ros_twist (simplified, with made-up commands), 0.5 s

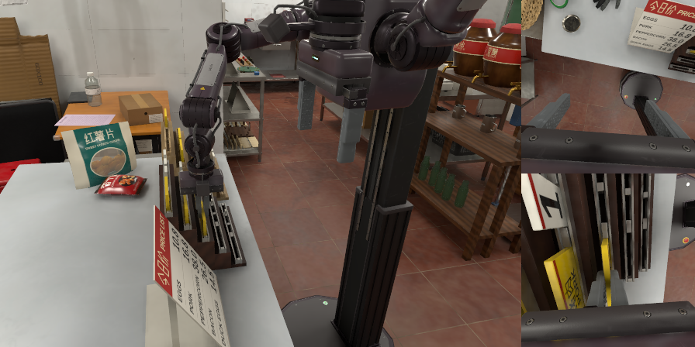R 493 6 158, 0 0 -100, -99 11 0, 7. L 405 454 547, 0 0 -100, 0 -100 0, 110. Base. Camera 664 895 743, -31 -83 -46, -94 34 3

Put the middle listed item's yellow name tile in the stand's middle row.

right_twist: {linear: {x: 0.000, y: 0.000, z: -0.011}, angular: {x: 0.00, y: 0.00, z: 0.00}}
right_gripper: {position: 0.019}
left_twist: {linear: {x: -0.001, y: 0.000, z: 0.000}, angular: {x: 0.00, y: 0.00, z: 0.00}}
left_gripper: {position: 0.110}
cmd_vel: {linear: {x: 0.000, y: 0.000}, angular: {z: 0.000}}
